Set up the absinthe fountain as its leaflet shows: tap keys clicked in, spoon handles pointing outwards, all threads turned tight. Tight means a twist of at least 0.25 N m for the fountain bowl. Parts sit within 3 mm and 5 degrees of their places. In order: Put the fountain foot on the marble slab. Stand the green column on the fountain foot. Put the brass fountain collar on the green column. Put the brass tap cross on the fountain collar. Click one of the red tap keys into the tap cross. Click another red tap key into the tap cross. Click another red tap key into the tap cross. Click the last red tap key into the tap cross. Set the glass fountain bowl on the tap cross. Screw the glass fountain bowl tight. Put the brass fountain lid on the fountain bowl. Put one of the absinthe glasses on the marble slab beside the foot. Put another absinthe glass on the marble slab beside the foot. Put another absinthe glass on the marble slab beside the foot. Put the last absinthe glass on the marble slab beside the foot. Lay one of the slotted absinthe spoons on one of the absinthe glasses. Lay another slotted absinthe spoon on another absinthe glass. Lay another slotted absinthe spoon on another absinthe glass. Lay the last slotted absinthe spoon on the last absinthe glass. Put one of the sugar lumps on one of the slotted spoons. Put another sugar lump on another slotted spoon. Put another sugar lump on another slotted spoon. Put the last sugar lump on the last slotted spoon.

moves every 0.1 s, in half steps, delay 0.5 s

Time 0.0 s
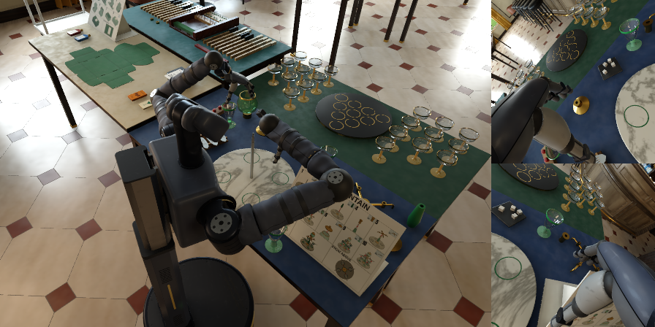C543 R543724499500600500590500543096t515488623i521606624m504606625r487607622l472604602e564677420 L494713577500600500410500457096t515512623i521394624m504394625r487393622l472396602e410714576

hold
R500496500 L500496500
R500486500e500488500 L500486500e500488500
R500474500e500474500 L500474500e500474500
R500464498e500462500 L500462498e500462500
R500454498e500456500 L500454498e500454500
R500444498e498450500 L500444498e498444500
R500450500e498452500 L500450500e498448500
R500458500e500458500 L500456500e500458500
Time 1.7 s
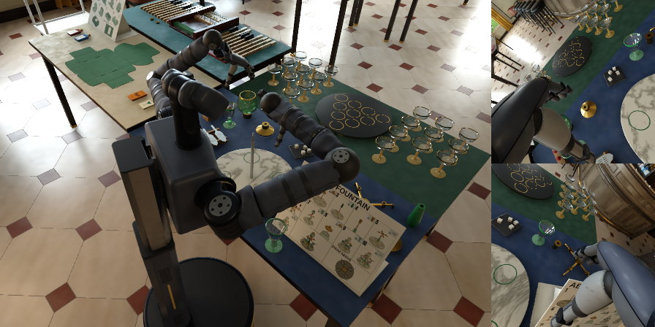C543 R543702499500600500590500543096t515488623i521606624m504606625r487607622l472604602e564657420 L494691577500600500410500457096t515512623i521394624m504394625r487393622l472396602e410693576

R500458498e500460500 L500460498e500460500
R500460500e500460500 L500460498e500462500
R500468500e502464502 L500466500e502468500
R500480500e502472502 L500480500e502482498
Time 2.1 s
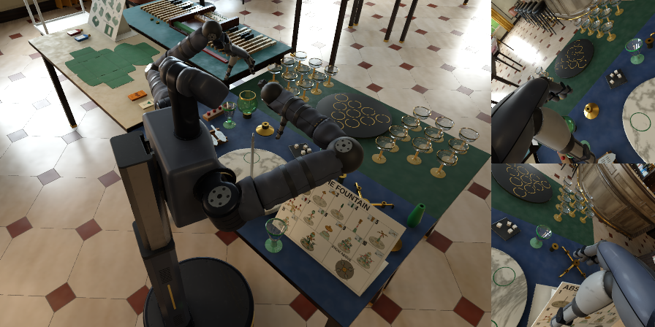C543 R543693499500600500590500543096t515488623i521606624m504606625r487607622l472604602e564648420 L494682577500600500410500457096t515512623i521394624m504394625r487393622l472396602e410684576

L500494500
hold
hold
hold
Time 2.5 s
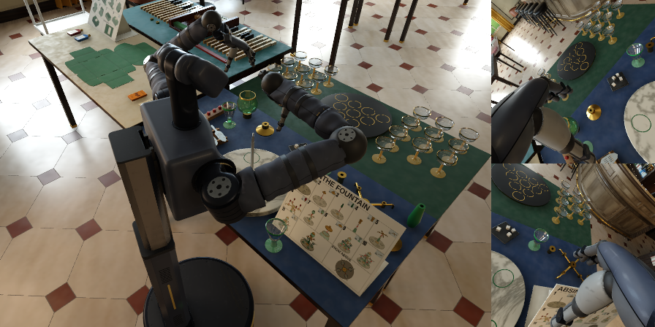C543 R543684499500600500590500543096t515488623i521606624m504606625r487607622l472604602e564638420 L494673577500600500410500457096t515512623i521394624m504394625r487393622l472396602e410674576

hold
R507490473500498500500
R518482442500494500500
R531474412500492500500
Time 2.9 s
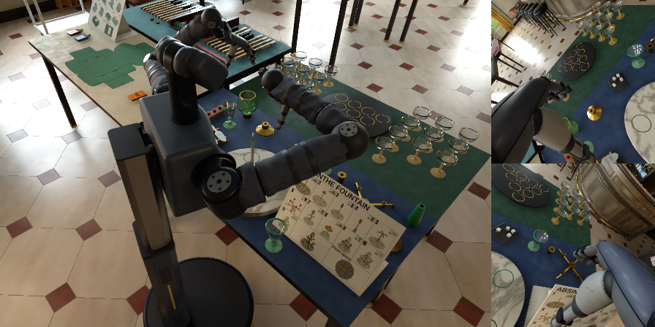C543 R543683499500600500590500543096t515488623i521606624m504606625r487607622l472604602e564636420 L494672577500600500410500457096t515512623i521394624m504394625r487393622l472396602e410673576

R539470391500490500500
R540466383500488500500
R538466383500488500500 L500498498
R536466387500488500500
R538466387498488500500
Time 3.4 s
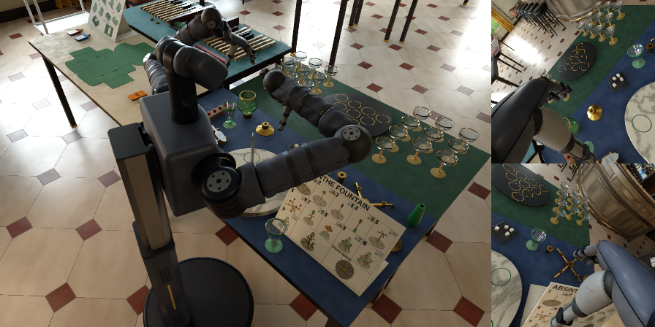C543 R545681492500600500589500546096t515488623i521606624m504606625r487607622l472604602e567636408 L494672578500600500410500457096t515512623i521394624m504394625r487393622l472396602e410673576

R538466387498488500500
R538466385498490500500
R540468385500490500500
R538468389500490500500
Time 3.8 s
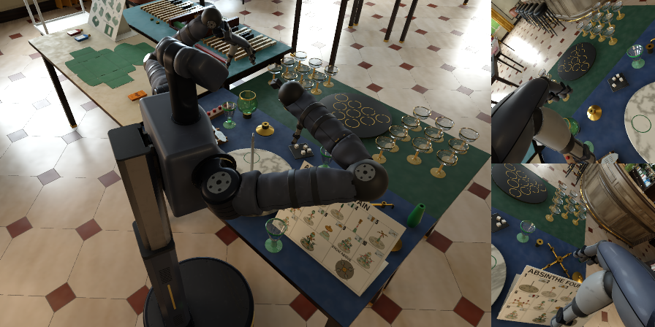C543 R553675470500600501585499552096t515488623i521606624m504606625r487607622l472604602e567638384 L495672577500600500410500457096t515512623i521394624m504394625r487393622l472396602e410673576

R530472408498490500500
R523478433498492500500
R514490464
hold
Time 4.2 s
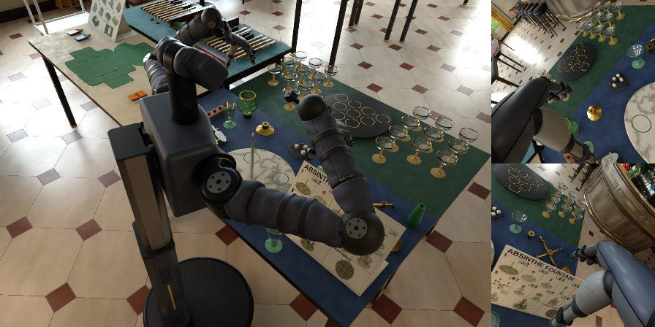C543 R561667445501600500581499559096t515488623i521606624m504606625r487607622l472604602e557645355 L494672577500600500410500457096t515512623i521394624m504394625r487393622l472396602e410673576

hold
hold
R496508521512496501500
R495520545528492499500
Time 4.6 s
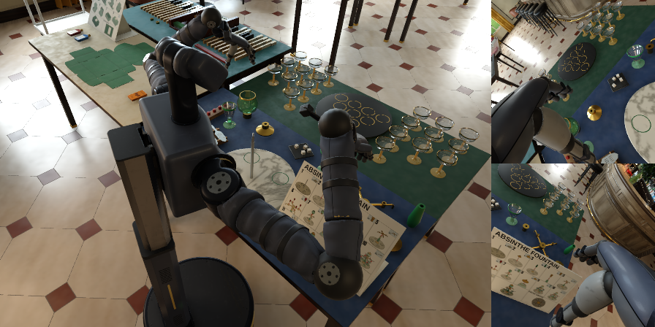C543 R568662425500600501576499565096t515488623i521606624m504606625r487607622l472604602e545652338 L494672577500600500410500457096t515512623i521394624m504394625r487393622l472396602e410673576

R493534567542488499500
R491542583550482501500
R490546592555478502500
R492546593555476502500
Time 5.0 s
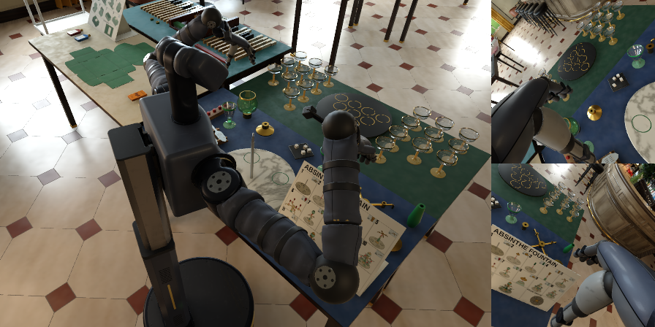C543 R568661424500600500576500565096t515488623i521606624m504606625r487607622l472604602e544652337 L494672577500600500410500457096t515512623i521394624m504394625r487393622l472396602e410673576

R492546591555474502500e502522504
R492546589553472502500e520522516
R494538573545476503500e529522527
R496530555532482503500
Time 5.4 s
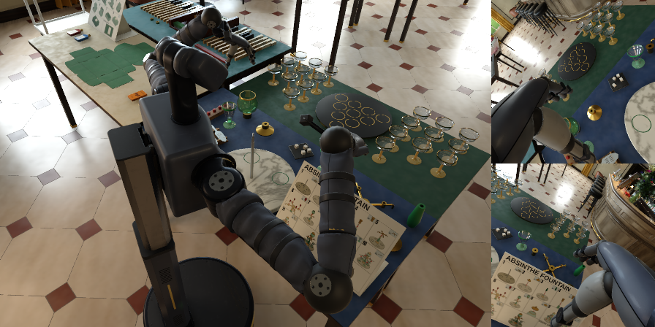C543 R567668438499596527570481569096t515488623i521606624m504606625r487607622l472604602e541657334 L494672577500600500410500457096t515512623i521394624m504394625r487393622l472396602e410673576

R497516530518490502500
R499506510
hold
hold
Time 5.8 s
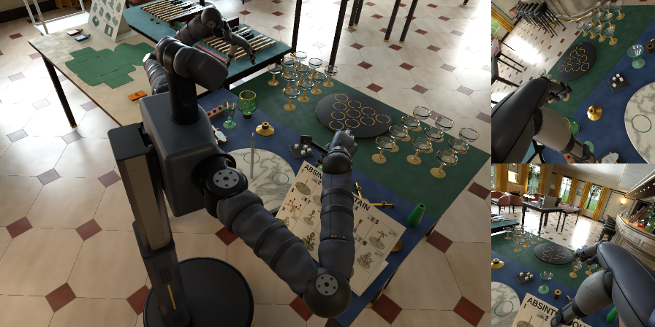C543 R565677459489579560556455569096t515488623i521606624m504606625r487607622l472604602e542662335 L494672577500600500410500457096t515512623i521394624m504394625r487393622l472396602e410673576

hold
R500500500502500502500
R498496502503500508500
R494492503506502517500
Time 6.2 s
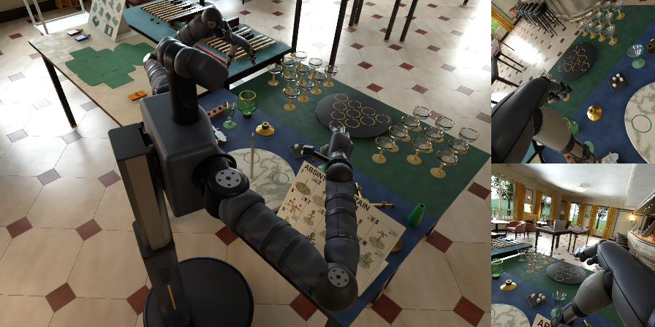C543 R564680467482569570551446567096t515488623i521606624m504606625r487607622l472604602e546665339 L495672577500600500410500457096t515512623i521394624m504394625r487393622l472396602e410673576

R490486503509502525500
R488482505510502533500
R487476507513502543500
R487470507516504553500
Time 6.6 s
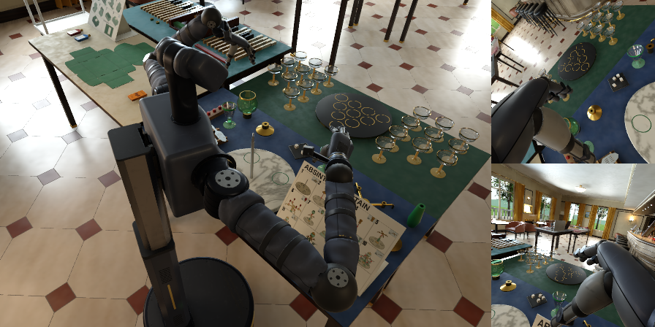C543 R564680467482568571551445566096t515488623i521606624m504606625r487607622l472604602e546665339 L494672577500600500410500457096t515512623i521394624m504394625r487393622l472396602e410673576

R489466507517504561500
R491460507519502568500
R495456507520504576500
R500454504523504584500
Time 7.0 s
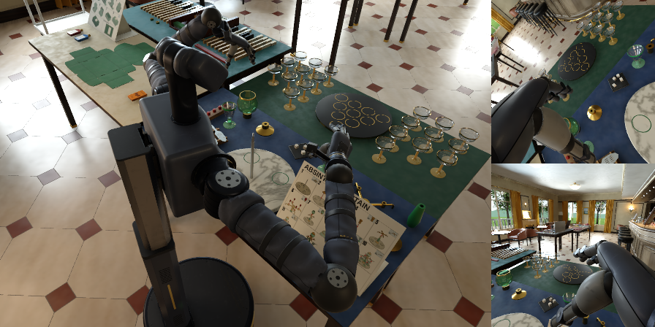C543 R562677468471560575562452562096t515488623i521606624m504606625r487607622l472604602e546665339 L494672577500600500410500457096t515512623i521394624m504394625r487393622l472396602e410673576

R506452503524502590500
R514452500524502596500
R522452498525502602500
R532458495526500608500
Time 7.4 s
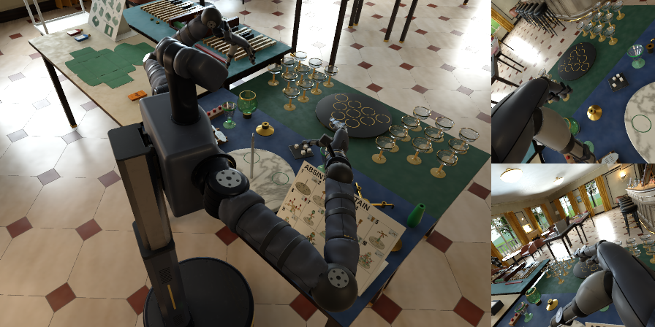C543 R558668470450527582581481555096t515488623i521606624m504606625r487607622l472604602e547666339 L494672577500600500410500457096t515512623i521394624m504394625r487393622l472396602e410673576

R540466494526500614500
R547476491527500618500
R549486489529498620500
R551498488529498622500
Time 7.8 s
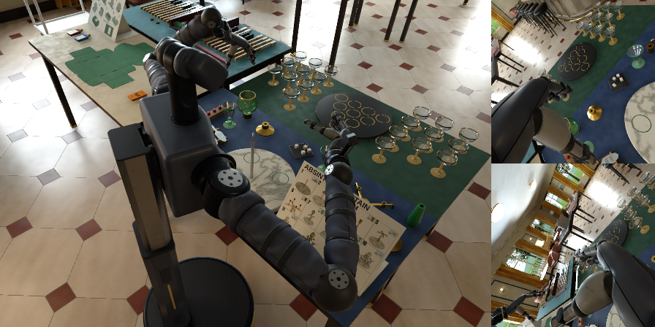C543 R560657471449483584581522554096t515488623i521606624m504606625r487607622l472604602e547668340 L494672577500600500410500457096t515512623i521394624m504394625r487393622l472396602e410673576

R549510491529496624500
R545522491529496624500
R541536492528496626500
R532544495528496626500
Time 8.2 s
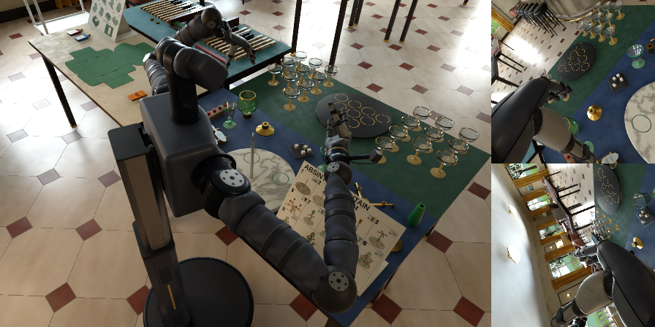C543 R569647469486436576542566563096t515488623i521606624m504606625r487607622l472604602e548671341 L494672577500600500410500457096t515512623i521394624m504394625r487393622l472396602e410673576

R520548496529498624500
R510552497529498620500
R498552500527498618500
R488550501525498616500
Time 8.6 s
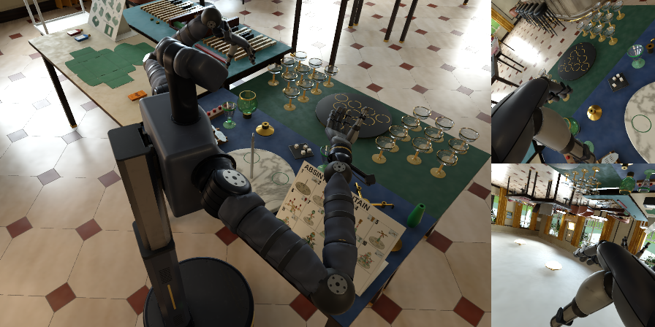C543 R583649466548437561478558578096t515488623i521606624m504606625r487607622l472604602e548674341 L494672577500600500410500457096t515512623i521394624m504394625r487393622l472396602e410673576

R478546502524498610500
R472542503522500606500e496518502
R468536503519500601500e496520504
R464528504516500595500
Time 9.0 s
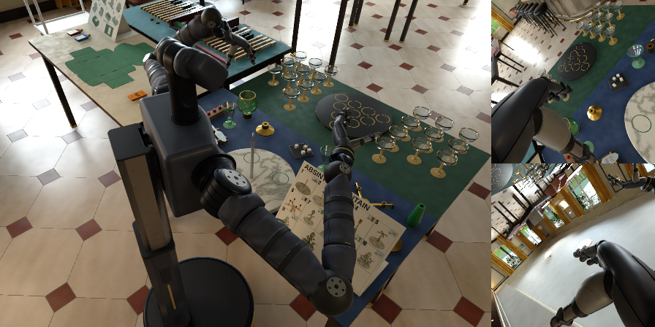C543 R589661465583489554446501584096t515488623i521606624m504606625r487607622l472604602e547677342 L494672577500600500410500457096t515512623i521394624m504394625r487393622l472396602e410673576

R462522504513500587500
R462516504513500581500
R464510502510500573500e498510500
R468506501509500565500e498510502
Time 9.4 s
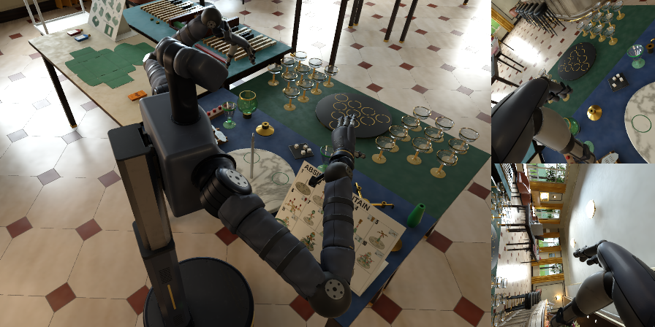C543 R583675466563551559474442577096t515488623i521606624m504606625r487607622l472604602e547680342 L494672577500600500410500457096t515512623i521394624m504394625r487393622l472396602e410673576

R472504501508500557500e496512500
R476500501505500550500
R478500500502500540500
R484500500503500530500
